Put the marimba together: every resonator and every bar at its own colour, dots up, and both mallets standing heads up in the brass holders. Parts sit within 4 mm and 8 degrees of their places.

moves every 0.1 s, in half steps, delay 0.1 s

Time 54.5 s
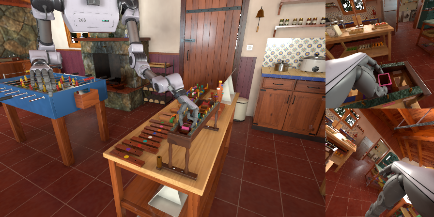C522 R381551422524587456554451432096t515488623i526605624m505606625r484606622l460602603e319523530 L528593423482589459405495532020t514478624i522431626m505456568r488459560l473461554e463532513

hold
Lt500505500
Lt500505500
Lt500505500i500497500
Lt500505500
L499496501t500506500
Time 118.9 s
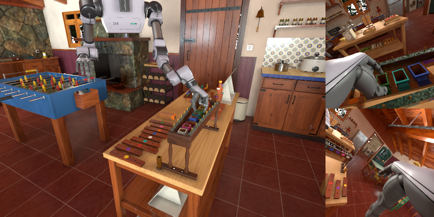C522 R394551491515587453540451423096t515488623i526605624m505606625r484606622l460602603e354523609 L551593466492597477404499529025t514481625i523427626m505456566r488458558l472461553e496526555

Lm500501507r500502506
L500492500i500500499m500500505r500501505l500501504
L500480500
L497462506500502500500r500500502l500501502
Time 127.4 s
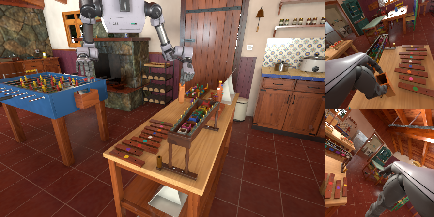C522 R394551491515587453540451423096t515488623i526605624m505606625r484606622l460602603e354523609 L534567526475597496471496596017t515475624i522431625m505455565r488458558l472461553e513534626

L526440466499462499500
L527446462500462500500
L532452458501462499500
L533460453501462499500
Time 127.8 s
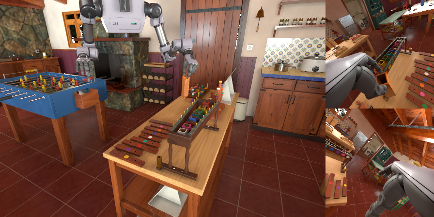C522 R394551491515587452540451423096t515488623i526605624m505606625r484606622l460602603e355523609 L540554518477597489445497584017t515475624i522431625m505455565r488458558l472461553e509538613

L533468451501462499500
L538476446500464497500
L542484442499462499500
L544492438500462500500
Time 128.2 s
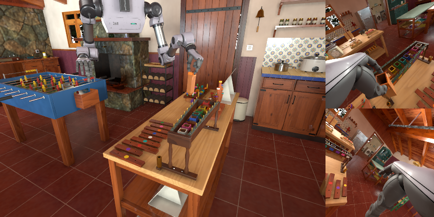C522 R394551491515587452540451423096t515488623i526605624m505606625r484606622l460602603e355523609 L549548506482597482421497562017t515475624i522431625m505455565r488458558l472461553e504539593

L542500440501464499500
L541504441500466497500
L538510446500470497500
L533518453501474499500
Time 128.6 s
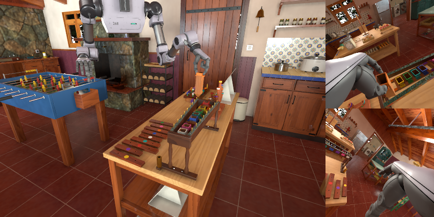C522 R394551491515587452540451423096t515488623i526605624m505606625r484606622l460602603e355523609 L558548493487597478409497540017t515475624i522431625m505455565r488458558l472461553e503535577

L529524460500478497500
L517526477500486497500
L506526492
L500516500
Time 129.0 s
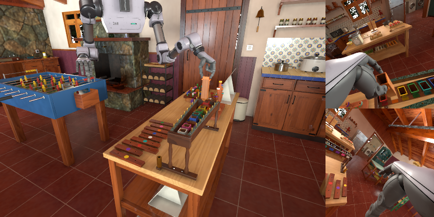C522 R394551491515587452540451423096t515488623i526605624m505606625r484606622l460602603e355523609 L562553488491597478405498530017t515475624i522431625m505455565r488458558l472461553e503534572

L499508501
hold
hold
L500510500
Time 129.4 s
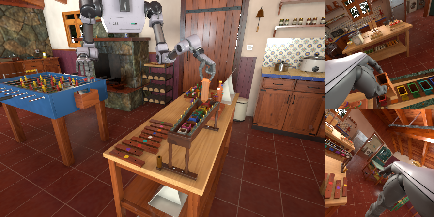C522 R394551491515587453540451423096t515488623i526605624m505606625r484606622l460602603e354523609 L562554488491597478405498530017t515475624i522431625m505455565r488458558l472461553e502534572

L500524500501502499500
L500540500
L500550500502502496500
L499556501
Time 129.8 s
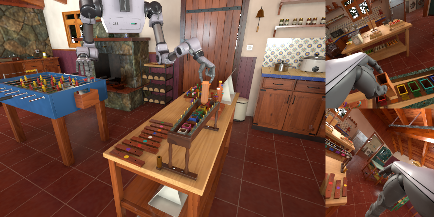C522 R394551491515587453540451423096t515488623i526605624m505606625r484606622l460602603e354523609 L562561488492597479405499531017t515475624i522431625m505455565r488458558l472461553e501535574

L499560501
L500558500
L500560500
L500562500
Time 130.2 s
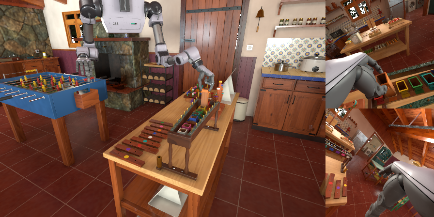C522 R394551491515587453540451423096t515488623i526605624m505606625r484606622l460602603e354523609 L562574488493597479405500532017t515475624i522431625m505455565r488458558l472461553e500536576

L500562500
L500560500
L500556500
L500546500
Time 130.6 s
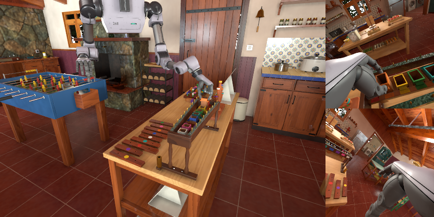C522 R394551491515587453540451423096t515488623i526605624m505606625r484606622l460602603e354523609 L562586488492597479405499532017t515475624i522431625m505455565r488458558l472461553e500536576

L500536500
L500524500
L500514500
L500506500
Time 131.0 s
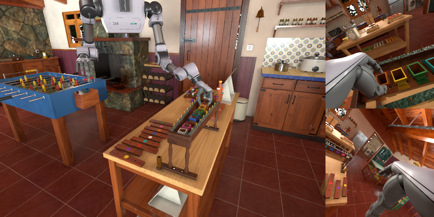C522 R394551491515587453540451423096t515488623i526605624m505606625r484606622l460602603e354523609 L562593488493597479405500532017t515475624i522431625m505455565r488458558l472461553e500536575

hold
hold
Lt500497499i500503499
Lt499500500i500501500
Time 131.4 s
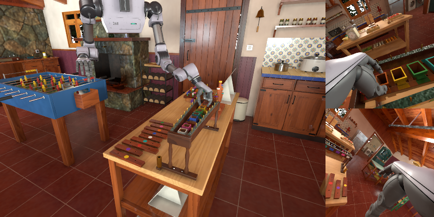C522 R394551491515587453540451423096t515488623i526605624m505606625r484606622l460602603e354523609 L562593488493597479405500532017t515475624i523430625m505455565r488458558l472461553e500536575

Lt500501500i500499500
hold
Lt501501500i500499500
Lt500501500i500499500
Lt500502500i500498500
hold
Lt500503500m500501503r500501503l500501503
Lm500501505r500501505l500501504
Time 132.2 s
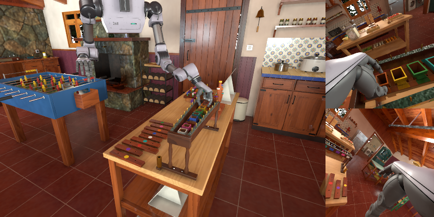C522 R394551491515587453540451423096t515488623i526605624m505606625r484606622l460602603e354523609 L562593488493597479405500532022t515479624i523427625m505456566r488458558l473461553e500536575

L500494500m500501507r500501506l500501505
L500480500m500500506r500501505l500501504
L500460508501498501500i500499500
L502440526503494503500r500500502
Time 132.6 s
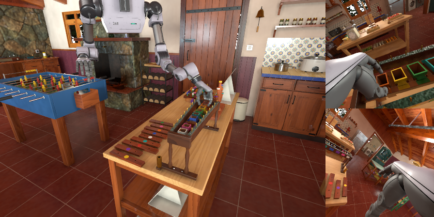C522 R394551491515587453540451423096t515488623i526605624m505606625r484606622l460602603e354523609 L562590488493597479405500531023t515480624i523427625m505457573r489460564l473462558e499536576

L505446553506484503500m500500501l500500501
L506472584508474503500r500500501
L505496604511470503500
L505506612513468505500
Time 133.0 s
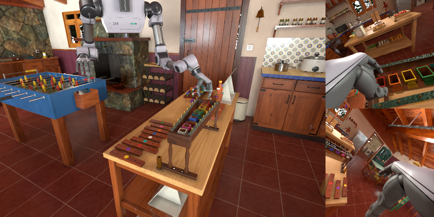C522 R394551491515587453540451423096t515488623i526605624m505606625r484606622l460602603e354523609 L563581502493598482402497518024t515480624i523426625m505456574r489460566l473462559e499539587

L506512614513466505500
L508516612513466505500
L508520612513466505500
L508522609511468503500
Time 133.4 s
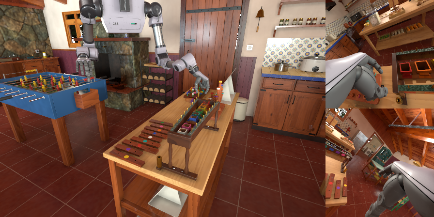C522 R394551491515587453540451423096t515488623i526605624m505606625r484606622l460602603e354523609 L564584526493599488401493493024t515480624i523426625m505456574r489460566l473462559e500540602

L506528611514466503500
L506530611514466503500
L508532604513468505500
L508536607513468505500
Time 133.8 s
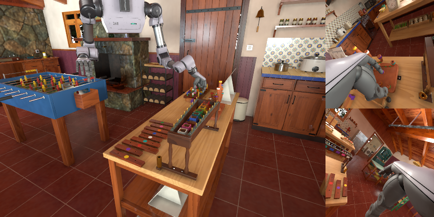C522 R394551491515587453540451423096t515488623i526605624m505606625r484606622l460602603e354523609 L565590549493600495405492468024t515480624i523426625m505456574r489460566l473462559e504539616

L508536607511468503500
L507534605511468503500
L507534605513468505500
L507536605513468505500
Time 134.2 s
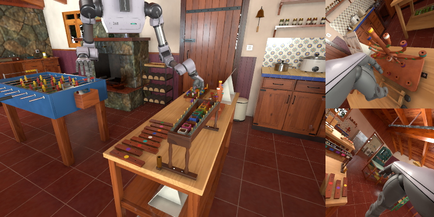C522 R394551491515587453540451423096t515488623i526605624m505606625r484606622l460602603e354523609 L567597573490600501416493446024t515480624i523426625m505456574r489460566l473462559e509534629

L507536605513468505500
L507536605511466503500
L508534604510466505500
L507534605511468506500
